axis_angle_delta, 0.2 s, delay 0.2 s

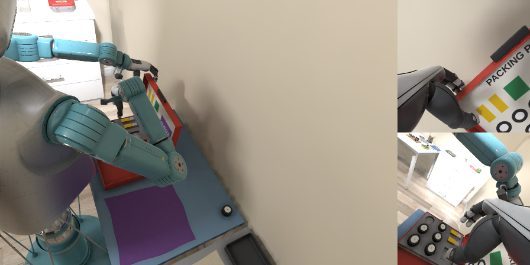R 360 -104 283, -1 13 -99, 73 67 8, 60, tips 15 9 124, 21 84 125, 4 85 125. L 589 -114 270, 23 -20 -95, -71 64 -31, 50, tips 15 -14 124, 21 -79 125, 4 -80 125. Base. Camera -271 -560 986, 68 13 -72, 34 -93 16

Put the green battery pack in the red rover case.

right position: 0.9 -3.2 4.4; rotation: 0.14 -0.29 0.95 6.9; thumb: 0.0 0.0 0.0; index: 0.0 0.0 0.0; middle: 0.0 0.0 0.0
left position: -3.3 3.0 0.3; rotation: -0.28 0.95 -0.16 0.1; gripper: 5.1; thumb: 0.0 -0.1 0.0; index: 0.0 0.1 0.0; middle: 0.0 0.0 0.0
base: 0.0 0.0 0.0
